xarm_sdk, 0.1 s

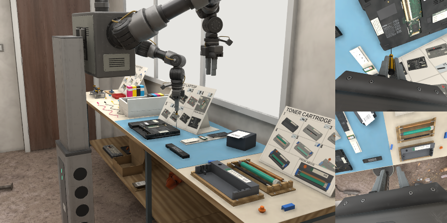R 449 -290 1242, 0 0 -100, -1 -100 0, 30. L 560 199 959, 0 0 -100, 60 80 0, 14. Base. Camera -498 -1609 1457, 47 85 -24, 88 -48 0
right.set_servo_cartesian([449.4, -290.5, 1241.6, 179.9, -0.1, -0.3])
right.set_gripper_position(231)
left.set_servo_cartesian([560.4, 199.3, 959.0, 179.7, 0.1, 143.0])
left.set_gripper_position(105)
base.move(0.0, 0.0, 0.0)

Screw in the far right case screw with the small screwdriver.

right.set_servo_cartesian([449.2, -290.6, 1241.5, 180.0, -0.1, -0.3])
left.set_servo_cartesian([560.7, 201.6, 956.8, 180.2, 0.1, 162.0])
left.set_gripper_position(0)
